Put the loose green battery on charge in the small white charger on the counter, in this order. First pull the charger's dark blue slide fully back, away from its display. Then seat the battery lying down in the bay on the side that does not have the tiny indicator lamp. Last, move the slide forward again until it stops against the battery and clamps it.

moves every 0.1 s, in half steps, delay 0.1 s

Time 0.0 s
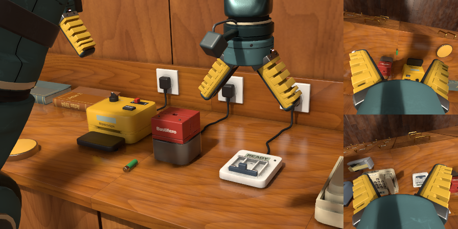C520 R524551398500600500416500554087e494460331 L444540449500600500416500554087e381459404

hold
R500504500 L500504500
R500516500e500516500 L500516500e500516500
R500534500e500534500 L500534500e500534500
R500548500e500546500 L500548500e500546500
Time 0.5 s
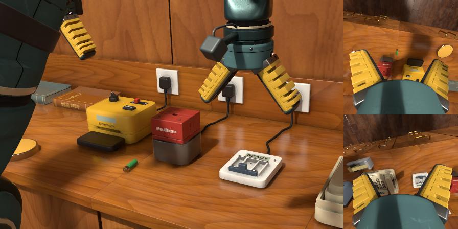C520 R524554398500600500416500554087e494461331 L445542449500600500416500554087e381460404

R500556500e501548504 L500556500e503546503
R500552500e501546502 L500552500e501546502
R500544500e500544500 L500544500e500544500
R500540500e499544498 L500542500e500544500
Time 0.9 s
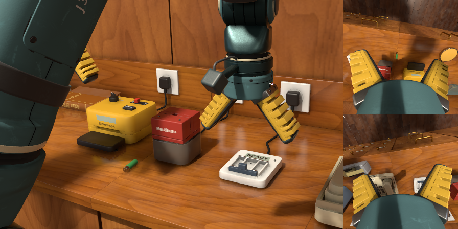C520 R524566398500600500416500554087e495473332 L445554449500600500416500554087e381472404

R500544500e500544500 L500544500e500544500
R500544500e500544500 L500544500e500544500
R500540500e499544498 L500540500e499544498
R500528500e498540494 L500528500e497540497
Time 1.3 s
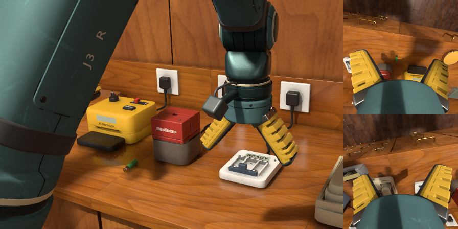C520 R524574398500600500416500554087e495480332 L445562449500600500416500554087e381479404

R500514500e499522496 L500512500e497524497
hold
R500500500
hold
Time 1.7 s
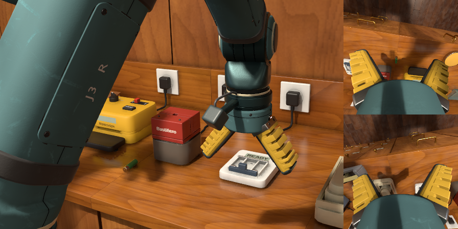C520 R524576398500600500416500554087e494485331 L445564449500600500416500554087e381484404

hold
R502508520502500499460 L481502506
R507514544502500499460 L458502513
R512522572503500497460 L432500525
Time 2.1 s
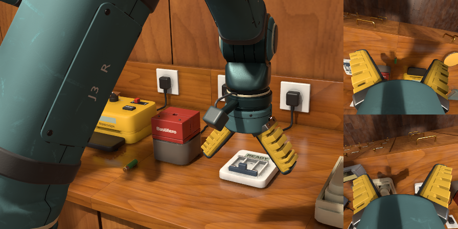C520 R524578402500600501416500554084e495487335 L440565451500600500416500554087e378483403

R513526590503500497460 L417500530
R515532602505500496460 L410500532
R518534610505500496460 L410500532
R519538615503498497460 L424500526
